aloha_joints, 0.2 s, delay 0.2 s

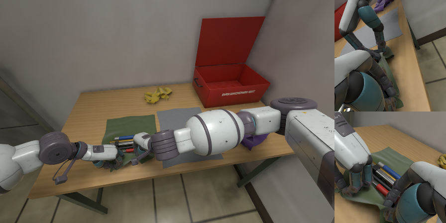R joints 90 41 -96 132 25 -68 89, 512 49 846, -6 23 -97, 96 29 2, 0, tips 22 53 151, 31 70 154, 7 66 153. L joints 87 69 -90 125 80 -41 -23, 501 178 818, 0 1 -100, -26 97 1, 0, tips 22 -51 150, 30 -70 152, 6 -72 151. Torso joints 460. Base. Head -12 45. Camera 206 -17 1421, 69 -15 -71, -21 -98 0
[1.525, 1.196, -1.565, 2.189, 1.395, -0.712, -0.398, 0.00, 0.022, -0.051, 0.150, 0.030, -0.070, 0.152, 0.006, -0.072, 0.151, 1.568, 0.712, -1.668, 2.310, 0.428, -1.193, 1.554, 0.00, 0.022, 0.053, 0.151, 0.031, 0.070, 0.154, 0.007, 0.066, 0.153, 0.460, 0.000, 0.000, 0.000, -0.211, 0.786]

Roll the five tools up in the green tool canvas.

[1.529, 1.185, -1.579, 2.183, 1.385, -0.707, -0.389, 0.00, 0.025, -0.070, 0.143, 0.030, -0.058, 0.148, 0.006, -0.069, 0.151, 1.567, 0.712, -1.668, 2.307, 0.428, -1.191, 1.553, 0.00, 0.025, 0.074, 0.142, 0.029, 0.053, 0.147, 0.006, 0.062, 0.150, 0.460, 0.000, 0.000, 0.000, -0.212, 0.786]
